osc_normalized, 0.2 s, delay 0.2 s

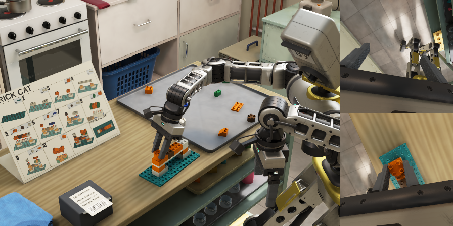R 550 -43 93, 32 19 -93, 50 -86 0, 30. L 318 377 283, 0 0 -100, 0 -100 0, 110. Base. Camera 631 1316 1081, -7 -85 -52, -100 9 0

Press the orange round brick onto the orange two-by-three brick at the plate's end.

[-0.001, -0.006, -0.031, 0.000, 0.000, 0.000, 1.00, 0.000, 0.000, 0.000, 0.000, 0.000, 0.000, -1.00, 0.000, 0.000, 0.000]
